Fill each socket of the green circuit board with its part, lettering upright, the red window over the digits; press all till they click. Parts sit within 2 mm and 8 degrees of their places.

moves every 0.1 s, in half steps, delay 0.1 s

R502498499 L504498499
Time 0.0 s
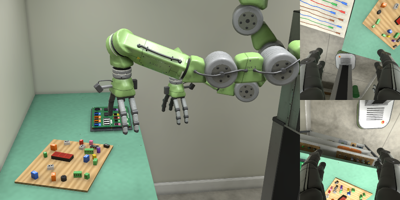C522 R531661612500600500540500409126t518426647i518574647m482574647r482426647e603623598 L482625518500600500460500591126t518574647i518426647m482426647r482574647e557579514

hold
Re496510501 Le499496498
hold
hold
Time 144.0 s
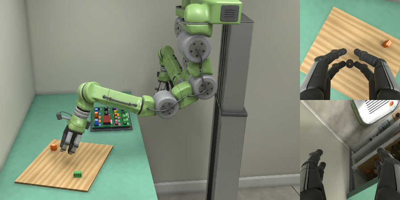C522 R526692755500600500446500416126t518426647i518574647m482574647r482426647e552655688 L421681577461591490476500597017t518517646i518483647m482482648r482518647e521640592

L509500636500520500500m500501499
L510500638501520502500
L510500638503520500500m500502499
L509500636502518499500m500502499r500498499
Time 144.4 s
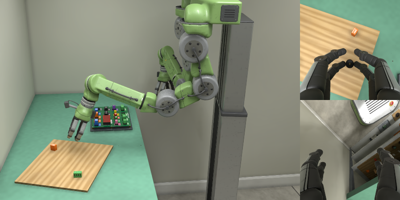C522 R526692755500600500446500416126t518426647i518574647m482574647r482426647e552655688 L423681606459591495490501599017t518517646i518483647m482482647r482518647e523641598

L509498636502518499500
L509498636503520500500m500502499
L511500635503520500500
L509498636501520502500r500498499
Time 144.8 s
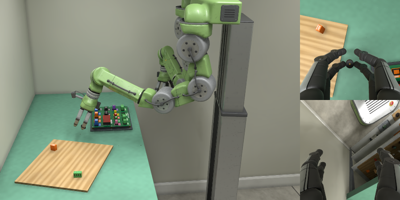C522 R526692755500600500446500416126t518426647i518574647m482574647r482426647e552655688 L424681631459591500501501600017t518517646i518483647m482482647r482518647e520640604

L509498636501520502500m500503499
L509498636503520500500
L511498635502518499500
L509498633502518499500
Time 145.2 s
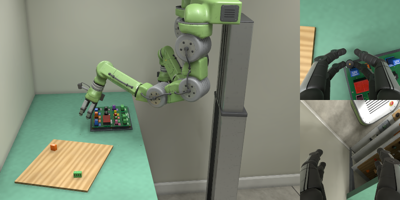C522 R526692756500600500446500416126t518426647i518574647m482574647r482426647e552655688 L426681660460591506515501599017t518517646i518483647m482482646r482518647e515638614

L508498635503520500500r500497499
L509498636503520500500
L509500633501520502500m500503500
L509510623501518502500
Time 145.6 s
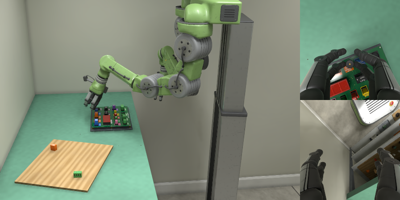C522 R526692756500600500446500416126t518426647i518574647m482574647r482426647e552655688 L427681692461592511529501596017t518517646i518483647m482482647r482517647e507631632

L508520609503516500500
L505532573503512500500m500504499
L502536537
L502526512r500497499
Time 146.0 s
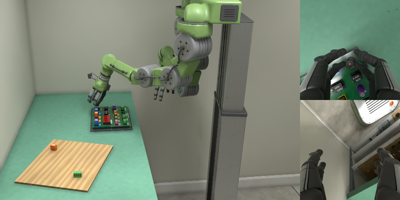C522 R526692756500600500446500416126t518426647i518574647m482574647r482426647e552655688 L429687709462592514537501593017t518517646i518483647m482483647r482517647e503626643

L500508500
hold
hold
hold
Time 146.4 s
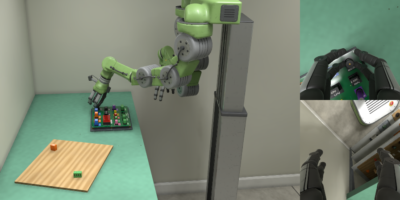C522 R526692755500600500446500416126t518426647i518574647m482574647r482426647e552655688 L428689710462591515537500593017t518517646i518483647m482483647r482517647e503627643

Lr500496499
Lm500504498
L501498494
hold
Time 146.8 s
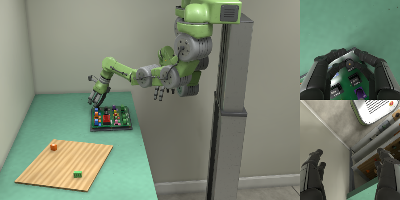C522 R526692756500600500446500416126t518426647i518574647m482574647r482426647e552655688 L428689710462591515537500593017t518517646i518483647m482483647r482517647e503627643

hold
hold
L503500497
L503502497
L503504497
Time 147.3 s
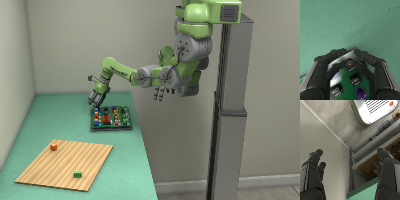C522 R526692756500600500446500416126t518426647i518574647m482574647r482426647e552655688 L428689709462591515537500593017t518517646i518483647m482483646r482517647e503627642

L503504497m500504499
L503506497
L502506499t500502500i500498500m500501499r500498499
L502504499
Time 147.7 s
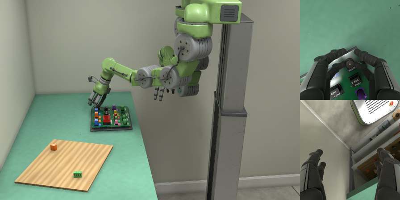C522 R526692756500600500446500416126t518426647i518574647m482574647r482426647e552655688 L429690709462591515537500593017t518517646i518483647m482483646r482517647e504627642

Lt500503500i500497500m500500499r500500499
Lt500503500i500497500m500498500r500502499
Li500497500r500503499
Lm500498500r500503500
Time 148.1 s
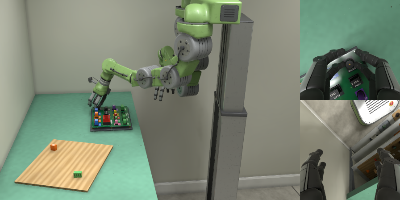C522 R526692756500600500446500416126t518426647i518574647m482574647r482426647e552655688 L428691709462591515537500593023t518520646i518480647m482481646r482518646e504627642

L502494496m500498500
L499470493r500502501
L496444483
L485440446
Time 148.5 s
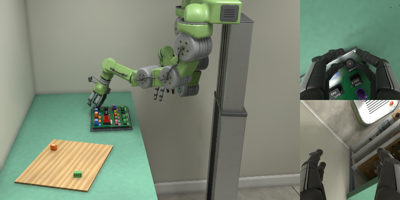C522 R526692756500600500446500416126t518426647i518574647m482574647r482426647e552655688 L428689709462591515537500593026t518521646i518478647m482479646r482521646e504627642

L474456403t500499500i500502499m500501500r500499500
L465478377500502500500t500497499i500506498m500504499r500495499
L461492368t500499500i500501500m500501500r500498500
L459500366t500498499i500504499m500503499r500497499
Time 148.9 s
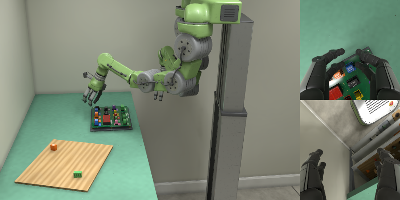C522 R526692755500600500446500416126t518426647i518574647m482574647r482426647e552655688 L422679689462591516538500592021t518519646i518482646m482481646r482519646e505632628

L459498369t500500501i500498501m500499501r500501501
L461498368
L462498369t500501501i500498501
L461500368
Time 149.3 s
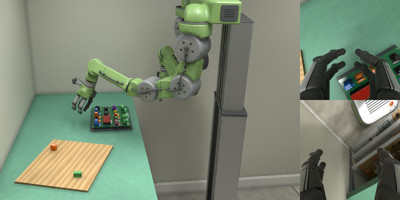C522 R526692756500600500446500416126t518426647i518574647m482574647r482426647e552655688 L414679662462591516538500592022t518519647i518481647m482480646r482520647e505635615

L461500368
L461500368
L462500369
L462498369
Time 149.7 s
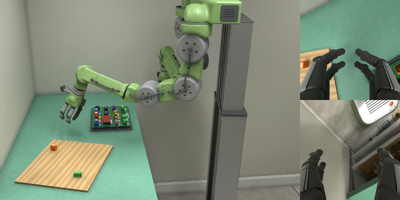C522 R526692755500600500446500416126t518426647i518574647m482574647r482426647e552655688 L406680634462591516538500592023t518520647i518480647m482480647r482520647e503635605

L462500369
L464510378
L468520393
L480534427
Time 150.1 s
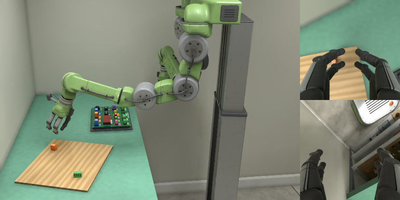C522 R526692755500600500446500416126t518426647i518574647m482574647r482426647e552655688 L398680611462591516538500592023t518520647i518480647m482480647r482520647e499634598

L489536460
L497526487
hold
L503498500
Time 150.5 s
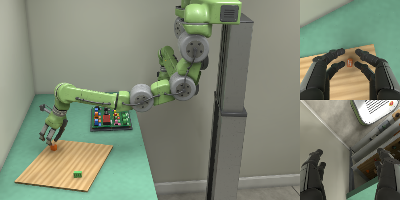C522 R526691755500600500446500416126t518426647i518574647m482574647r482426647e552655688 L395687601462591516538500592023t518520647i518480647m482480647r482520647e496634594

L503496500500502500500
hold
L502500499500500500500
hold
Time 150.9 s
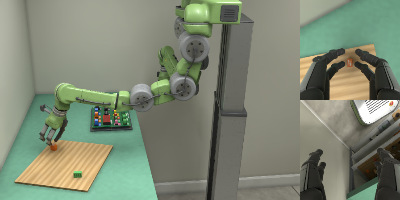C522 R526691755500600500446500416126t518426647i518574647m482574647r482426647e552655688 L395687601463591516539500592023t518520647i518480647m482480647r482520647e496634593

L503498500
L503498500
L503506500
L503516500t500498500i500502500m500503500r500498500
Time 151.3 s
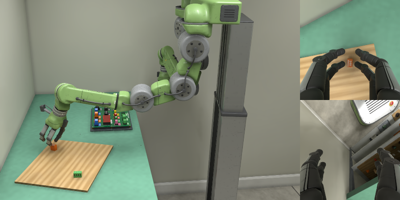C522 R526691755500600500446500416126t518426647i518574647m482574647r482426647e552655688 L395687601462591516539500592023t518520647i518480647m482480647r482520647e496634594

L503520500t500496499i500505499m500505499r500495499
L502518499t500498500i500502500m500502500r500497500
L502512499i500501500m500501500r500499500
L502506499t500496499i500505498m500505498r500495498
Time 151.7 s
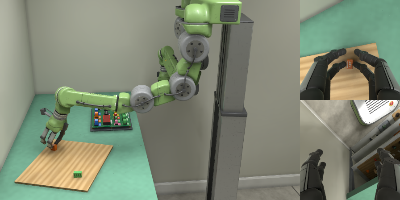C522 R526691755500600500446500416126t518426647i518574647m482574647r482426647e552655688 L396692601463591516539500592018t518517646i518483646m482483646r482516647e496636594

Lt500498500i500502500m500502500r500498500
Lt500499500i500502500m500502500r500497500
Lt500497499i500505498m500506498r500493498
L503496500500498500500t500493497i500511496m500511496r500488495
L503476503500496500500t500493497i500510496m500512495r500488495
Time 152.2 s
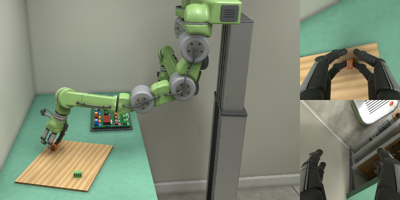C522 R526691755500600500446500416126t518426647i518574647m482574647r482426647e552655688 L396692601462591516539500592008t518513646i518488645m482486646r482514646e496636594

L506452511500490500500
L519438533500470500500m500511496
L536440558500448500500
L548456579500428500500
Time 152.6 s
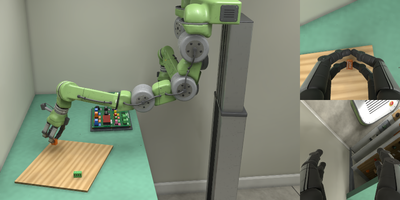C522 R526691755500600500446500416126t518426647i518574647m482574647r482426647e552655688 L397684604461591512529500596000t518509644i518495643m482486645r482513646e498635596

L554478590500418500500
L555494594500414500500
L555498594500414500500
L557500593499414498500
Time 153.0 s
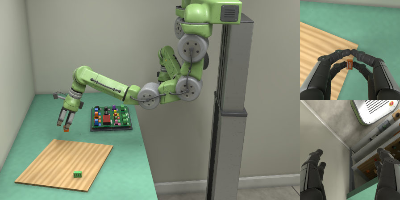C522 R526691756500600500446500416126t518426647i518574647m482574647r482426647e552655688 L407678621460591490475500597000t518509644i518495642m482486646r482513646e505636607

L558500595502412499500
L561498595502412499500
L561498595500412500500
L561498595500414500500
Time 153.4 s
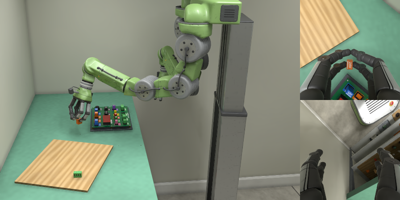C522 R526692755500600500446500416126t518426647i518574647m482574647r482426647e552655688 L419679640474591469423500563000t518509644i518495642m482486646r482513646e502632621

L561502595502414499500e462438577
L557512590502420499500
L550522578502430499500
L534532549502454499500
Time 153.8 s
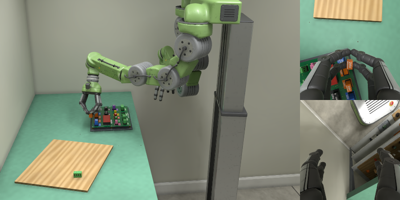C522 R526692756500600500446500416126t518426647i518574647m482574647r482426647e552655688 L433681662499591458400500502000t518509644i518495642m482486646r482513646e492619640

L518534522503478500500
L505524503
L502508499
hold
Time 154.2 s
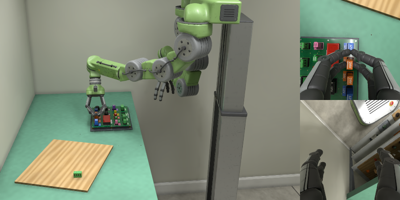C522 R526692756500600500446500416126t518426647i518574647m482574647r482426647e552655688 L436686667506591459401500486000t518509644i518495642m482486646r482513646e491619642

hold
L500504497
L502508496
L502510496500498500500
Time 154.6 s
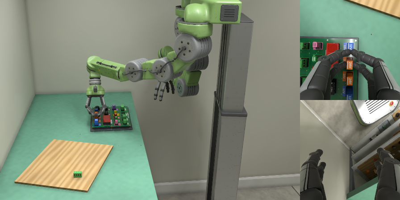C522 R526692756500600500446500416126t518426647i518574647m482574647r482426647e552655688 L436687667506591460401500486000t518509644i518495642m482486646r482513646e491619642

L502508496
Lt500501500i500499500m500508497r500493497
L503504497t500506502i500492503m500501500r500500499
Lt500509503i500488504m500496501r500505501
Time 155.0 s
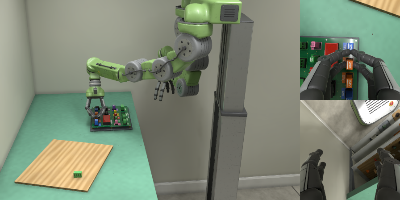C522 R526692755500600500446500416126t518426647i518574647m482574647r482426647e552655688 L436689666506591460401500486000t518509644i518495643m482486646r482513646e491620642

Li500489503m500495501r500505501
Lr500505501
L502494496t500502501i500496501
L503476485501496502500t500502500r500501500
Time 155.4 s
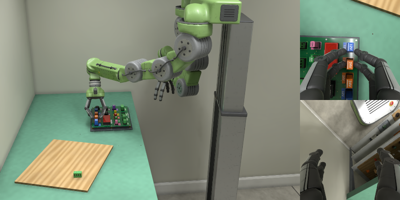C522 R526692756500600500446500416126t518426647i518574647m482574647r482426647e552655688 L436689667506591460401500486019t518518647i518482646m482482647r482519646e491620642

L502460465503490500500
L503462431506476501500
L504476397507464502500
L505490375507458502500
